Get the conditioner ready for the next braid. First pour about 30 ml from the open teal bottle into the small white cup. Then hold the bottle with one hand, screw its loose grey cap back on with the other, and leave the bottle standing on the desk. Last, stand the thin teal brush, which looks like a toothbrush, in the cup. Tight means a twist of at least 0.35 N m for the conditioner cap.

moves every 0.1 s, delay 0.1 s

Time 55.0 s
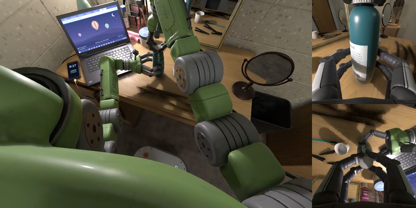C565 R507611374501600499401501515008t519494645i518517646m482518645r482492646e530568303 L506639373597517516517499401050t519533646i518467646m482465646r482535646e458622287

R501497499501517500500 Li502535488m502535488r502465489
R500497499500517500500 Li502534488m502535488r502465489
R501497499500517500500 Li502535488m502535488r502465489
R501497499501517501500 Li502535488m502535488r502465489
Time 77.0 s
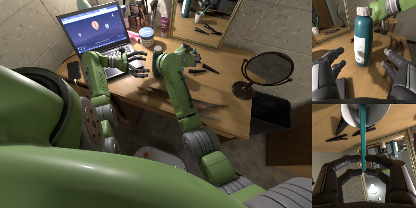C565 R549627381554547570428483567008t518487630i518511630m482511630r482488630e541614266 L489636371596525512513499401096t519556646i518444647m482445647r482555646e453619289

Rt500492501m500510501
hold
hold
hold
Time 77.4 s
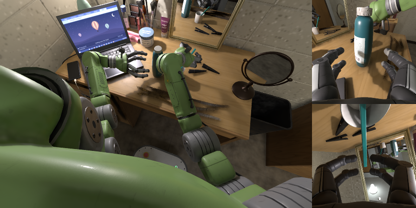C565 R549627381554547570428483567027t518478631i518521630m482521631r482478630e541614266 L489636371596525512513499401096t519556646i518444647m482445647r482555646e453619289

hold
R500499498
R496495492
R490490486
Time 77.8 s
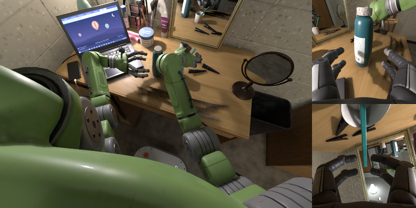C565 R549627381554547570428483567029t518478631i518522630m482522631r482477630e541614266 L489636371596525512513499401096t519556646i518444647m482445647r482555646e453619289

R485484479
R482480475e496494487 Le500501501
R482473474
R483468475
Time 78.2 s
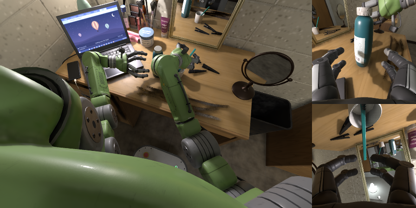C565 R543621373554547570428483567029t518478631i518522630m482522631r482477630e540613261 L489636370596525512513498401096t519556646i518444647m482445647r482555646e453620289

R484469478
R487471482
R491477486
R494483490
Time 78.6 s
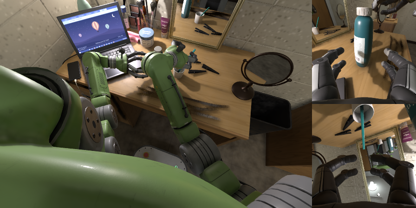C565 R536609364554547570427483567029t518478631i518522630m482522631r482477630e537610258 L489637371596525512513498401096t519556646i518444647m482445647r482555646e453620289

R496491494
R499496498
hold
hold
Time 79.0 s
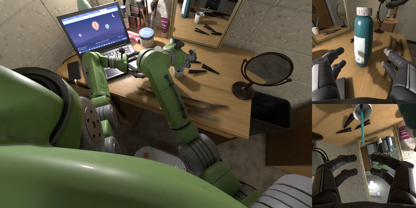C565 R534605362554547570428483567029t518478631i518522630m482522631r482477630e536608258 L489637371596525512513499401096t519556646i518444647m482445647r482555646e453620289

hold
hold
hold
hold
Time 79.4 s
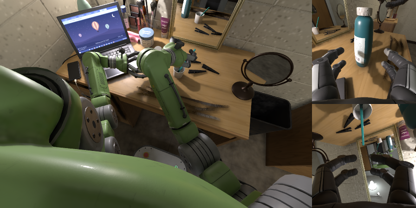C565 R535605362554547570428483567029t518478631i518522630m482522631r482477630e536608258 L489637371596525512513499401096t519556646i518444647m482445647r482555646e453620289

hold
hold
hold
hold
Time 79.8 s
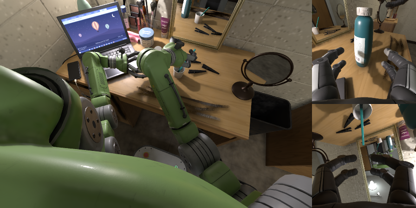C565 R535605362554547570428483567029t518478631i518522630m482522631r482477630e536608258 L489637371596525512513499401096t519556646i518444647m482445647r482555646e453620289

hold
hold
hold
hold
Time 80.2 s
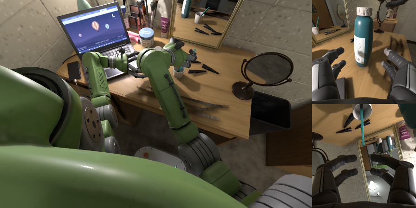C565 R535605362554547570428483567029t518478631i518522630m482522631r482477630e536608258 L489637371596525512513499401096t519556646i518444647m482445647r482555646e453620289

hold
hold
hold
hold
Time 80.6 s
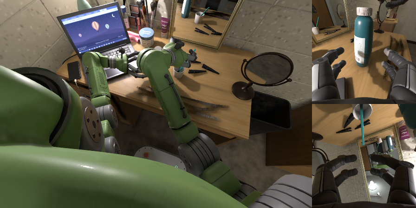C565 R535605362554547570428483567029t518478631i518522630m482522631r482477630e536608258 L489637371596525512513499401096t519556646i518444647m482445647r482555646e453620289

done
